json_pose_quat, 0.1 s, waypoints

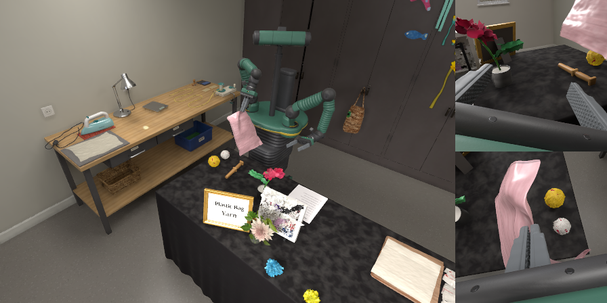R 459 17 430, 52 1 -85, 0 -100 -1, 2. L 297 369 193, 95 -30 -11, -32 -90 -31, 110. Base. Camera 1826 1058 1266, -62 -54 -57, -66 75 1
{"right": {"position": [0.459, 0.017, 0.430], "rotation": [0.004, -0.963, 0.000, -0.270], "gripper": 0.002}, "left": {"position": [0.297, 0.369, 0.193], "rotation": [0.002, -0.709, 0.229, -0.667], "gripper": 0.110}, "base": [0.000, 0.000, 0.000]}

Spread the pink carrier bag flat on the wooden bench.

{"right": {"position": [0.459, 0.018, 0.430], "rotation": [0.003, -0.963, 0.004, -0.269], "gripper": 0.000}, "left": {"position": [0.297, 0.369, 0.192]}, "base": [0.013, -0.063, 0.000]}
